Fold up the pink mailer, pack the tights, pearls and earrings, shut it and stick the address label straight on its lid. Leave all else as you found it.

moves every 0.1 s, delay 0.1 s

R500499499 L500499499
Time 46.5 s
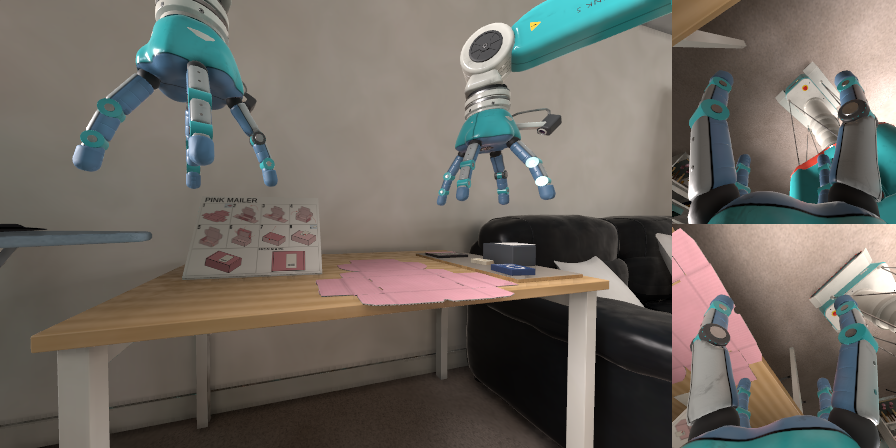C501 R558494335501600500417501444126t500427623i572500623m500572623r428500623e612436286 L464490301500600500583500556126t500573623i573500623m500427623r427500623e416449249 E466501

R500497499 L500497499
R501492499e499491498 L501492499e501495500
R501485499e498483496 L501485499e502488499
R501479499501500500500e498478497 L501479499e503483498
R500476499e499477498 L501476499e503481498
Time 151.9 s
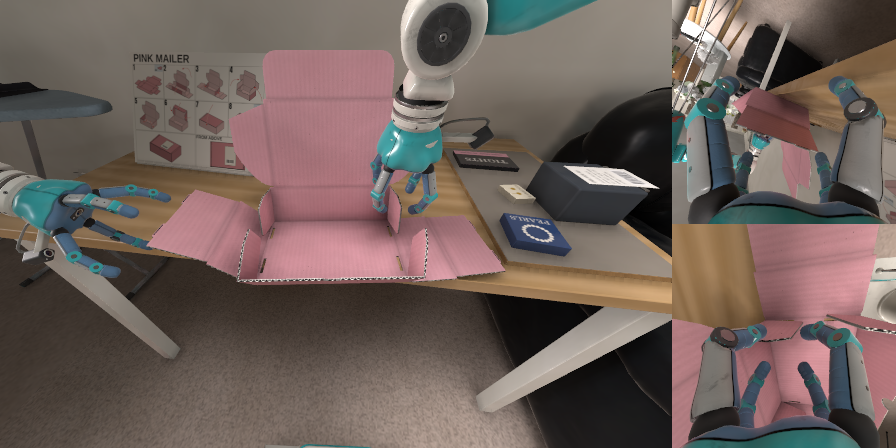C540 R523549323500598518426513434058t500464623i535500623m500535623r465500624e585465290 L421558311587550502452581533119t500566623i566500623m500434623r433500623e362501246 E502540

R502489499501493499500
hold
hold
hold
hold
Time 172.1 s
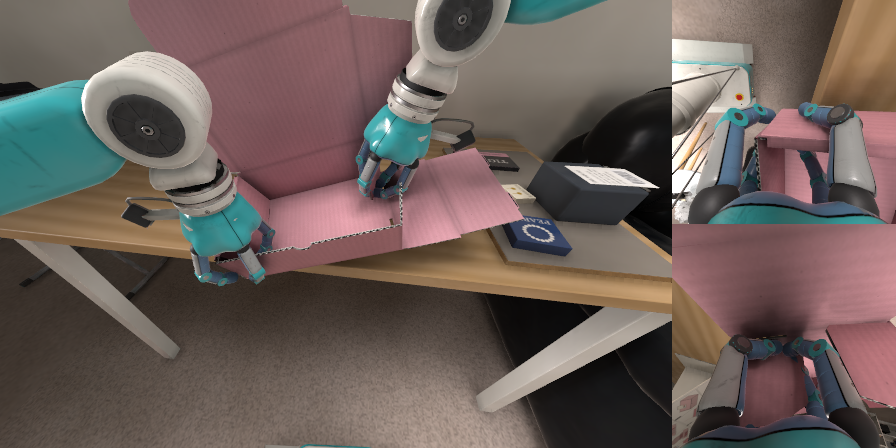C540 R508547324470593519430492429011t500486619i508500620m500510620r494500617e588471289 L465564298502599510427494568038t500531623i521500621m500480621r476500621e397521267 E502540

R421492487494489540500i473500475m500472476r523500480 L512499503t500488497i494500498m500505498r507500498
R502498498500500499500i470500472r523500481 L500499499500500500500t500486496i494500498r508500497
Rt500516491i478500480m500478479 L491499498i496500498
Rt500516490i477500480m500477480r523500481 Lt500493498i495500498m500506498r509500497
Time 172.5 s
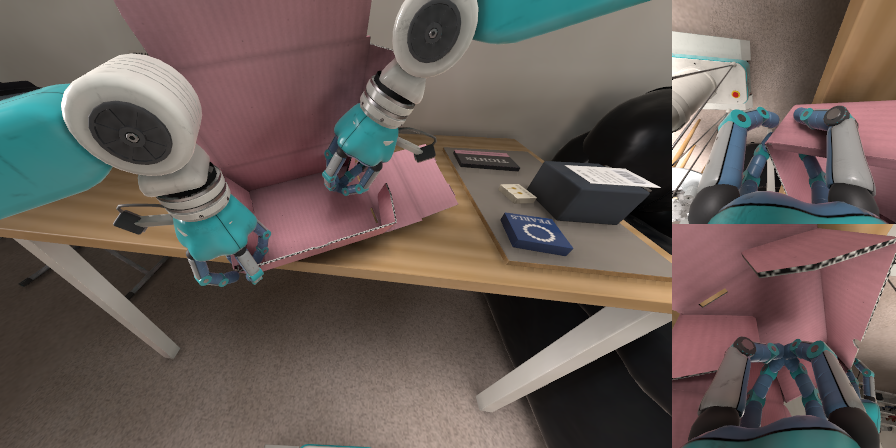C540 R504546327466592522429490430000t500493617i504500617m500506618r494500617e587472290 L464564297503599512424494565026t500523621i515500619m500484619r479500620e396521266 E502540

Rt500516489m500476479r524500481 Lt500493498r508500497
hold
Rt500517488i476500479m500475479r524500480 Lt500492498i498500500m500503500r510500497
Rt500516489i477500480m500476480r523500481 Lt500492497i497500499m500503499r511500496
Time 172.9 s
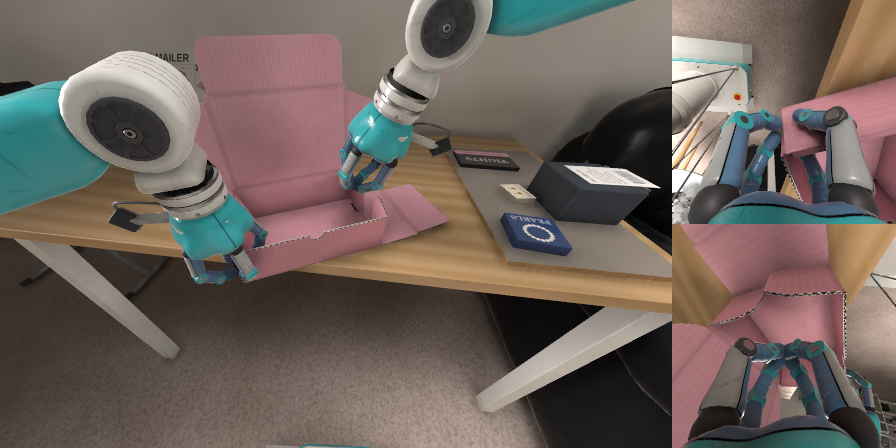C540 R504546326464591520430488429000t500493618i504500618m500506618r495500617e587473289 L464564297502599511425494566020t500522621i511500618m500488618r479500621e396521267 E502540

R500500500t500494505i505500506m500505505r495500506
Rr494500506
Rt500496503i504500504m500503503r496500504 L500500499i499500500
Rt500501501i499500501m500498501r501500501
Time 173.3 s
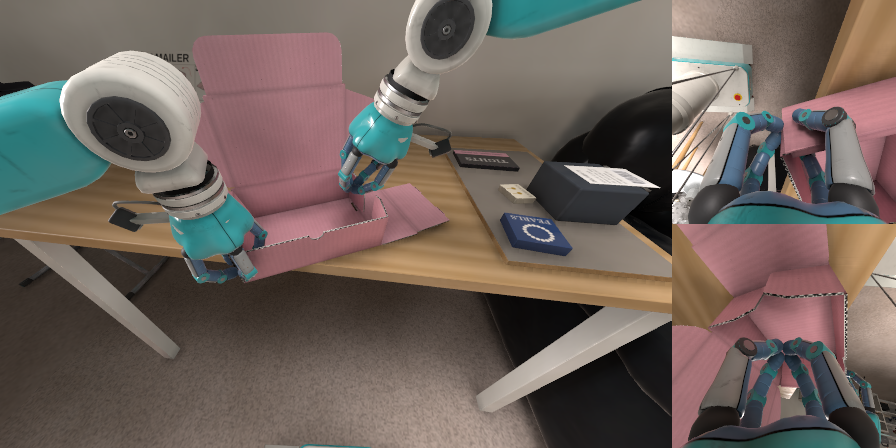C540 R504547326464591520430488429009t500488623i508500623m500511623r490500623e587473289 L464564297502599511425494566019t500521622i510500617m500490617r479500621e396521267 E502540

Rt500503500i496500500m500497500r503500500
Rt500503500m500496500r504500500
Rt500504500i496500500m500495500r504500500
R497498499500499501500t500504500m500495499r505500500 L500500499500501500500
R488497497498498504500t500505500m500494499 L499500500500503500500
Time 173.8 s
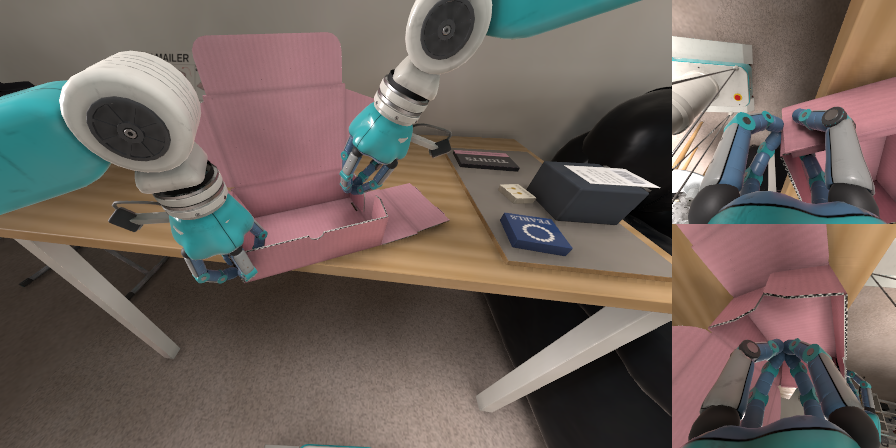C540 R504547326464591520431488429004t500491624i507500625m500509625r493500624e587473289 L464564297502599511426494566019t500521622i510500618m500490617r479500621e396521267 E502540

R480496495497497507500t500506499i496500498 L498500501499504501500
R477495495497497509500t500505497i491500495m500490495r508500495 L496500502499506501500
R476495495497498509500t500506496i490500495m500489494r509500495 L496500502499507501500
R477496496497500509500m500490495 L495499502499508501500
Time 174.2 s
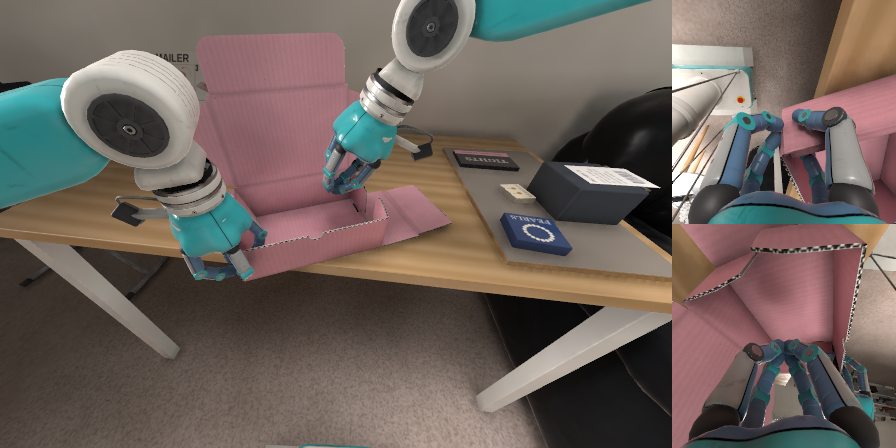C540 R494545324452587514435476427002t500492624i506500624m500507625r494500624e584477290 L463563298502599510431494572018t500521621i510500618m500490617r479500621e395520267 E502540

R477497496498501509500t500506497i492500496 L495499503499509501500
R478497497498501509500 L495500504499510501500
R478498498499501509500m500491495 L495500504499510501500
R478498500500502510500 L495500505499510501500
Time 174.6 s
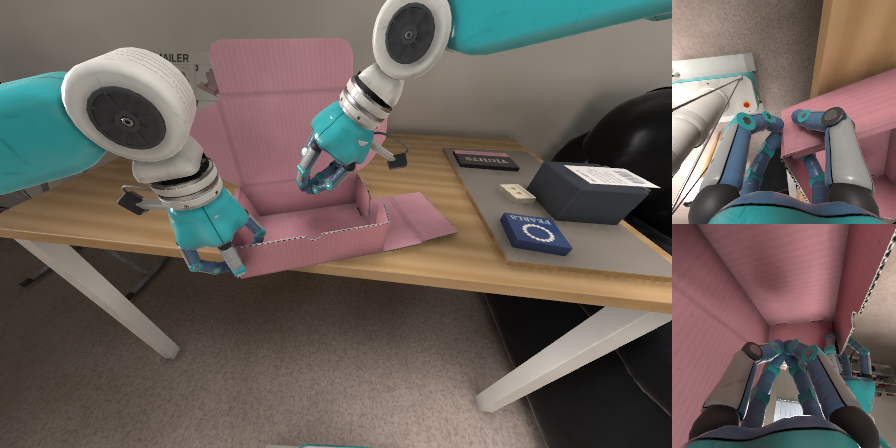C540 R484544323441580512438466429002t500492624i506500624m500508625r494500624e581482289 L461563300503600508442495581017t500520621i510500618m500490617r478500621e393517269 E502540

R478500501500503510500t500505497e491511499 L496500505498511501500
R479501502500503510500 L496500505498511501500
R479502504501502510500 L497500505499510501500
R480502506502501510500 L497500505499510501500
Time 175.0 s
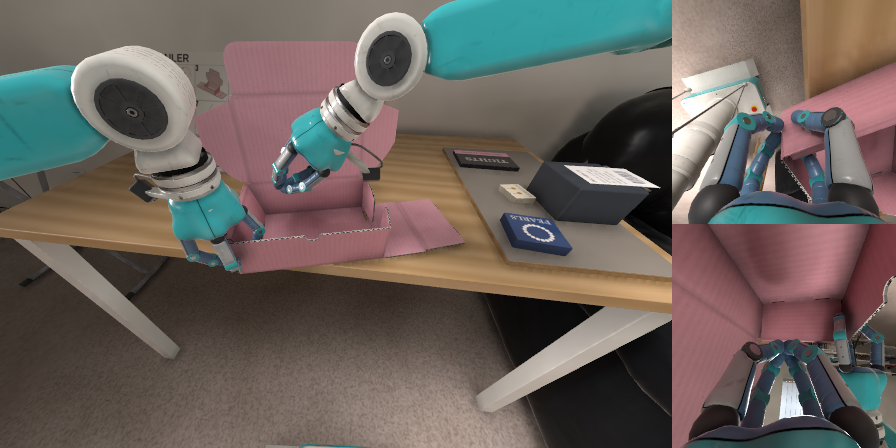C540 R475545324431571515441457431002t500492624i506500624m500508625r494500624e577488289 L460563302503600506455496589017t500519621i509500618m500489618r477500621e392514271 E502540

R479501507502501510500r508500496 L498500505499509501500
R479502508502501508500 L498500504499507501500
R478502509502501506500i493500496m500492496 L498500503499506501500
R477501509
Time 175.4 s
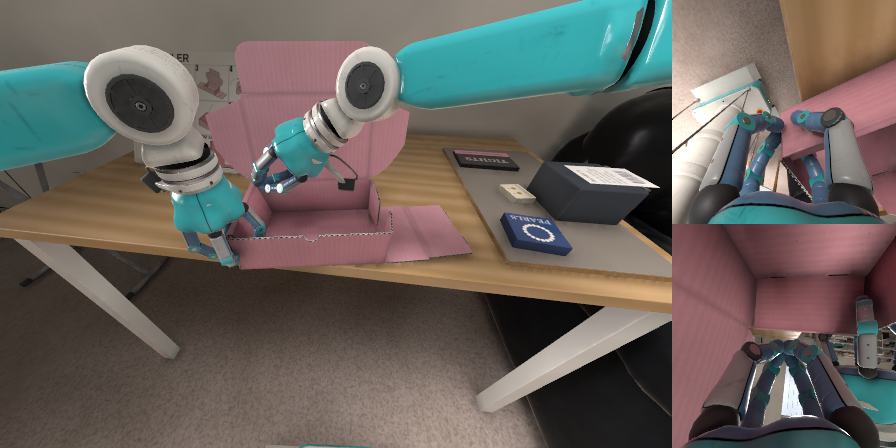C540 R466546328423561517446452431002t500492624i506500624m500508625r494500624e570495287 L459563305503600504465497594017t500519621i509500617m500489618r477500621e392512272 E502540

R478500507
R487499503
Ri493500496r507500496
hold
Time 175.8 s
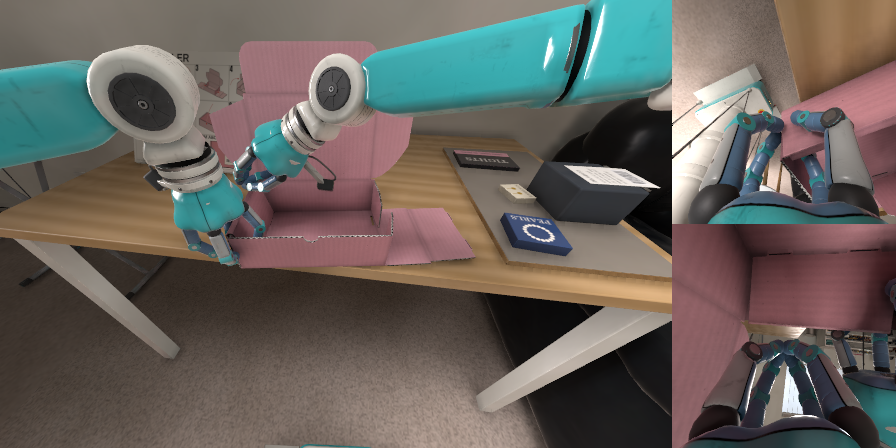C540 R460546330423561518446452431002t500492624i506500624m500508625r494500624e563496286 L459563305503600504465497594017t500519621i509500617m500489618r477500621e392512273 E502540

R500499500
hold
Rt500504497
Rm500493495
Ri494500496
R500498498
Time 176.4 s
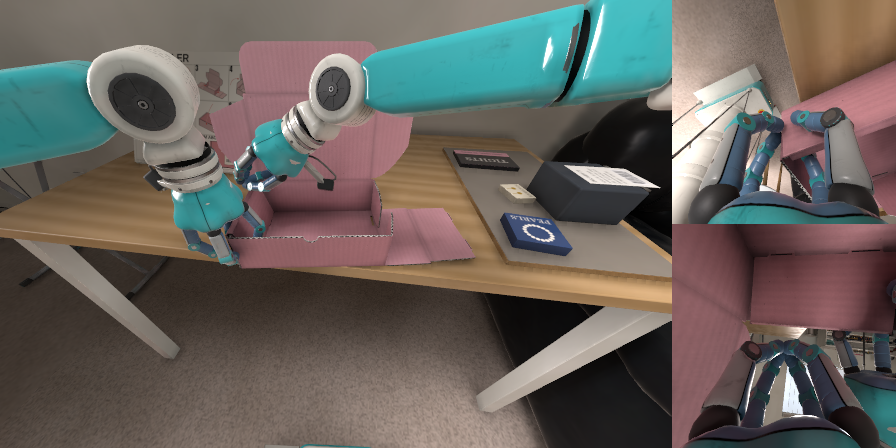C540 R460546330423561518446452431003t500492623i506500624m500508624r494500624e563496286 L459563305503600504466497594017t500519621i509500617m500489618r477500621e392512273 E502540

Rm500493496
hold
hold
Lt500495498i501500500m500501500
Rr506500496 Lt500498500i505500502m500497502r509500498
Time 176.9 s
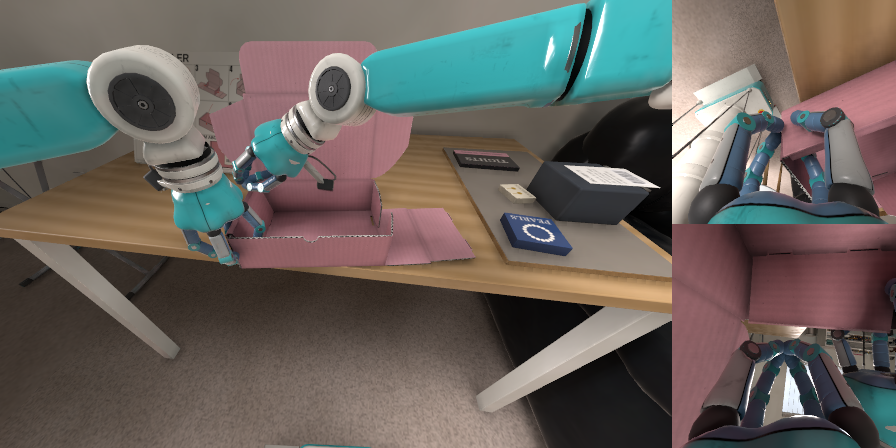C540 R460546330423561518446452431003t500492623i506500623m500508624r494500624e563496286 L459563305503600504466497594017t500519621i509500617m500489618r477500621e392512273 E502540

L500501499501498500500t500503501i511500504m500491504r503500500
L501502500501491500500t500505502i513500505m500487505r499500501
Rt500504498 L501502500502484499500t500505502i511500504r499500502
L501502501502481499500t500504502i506500502
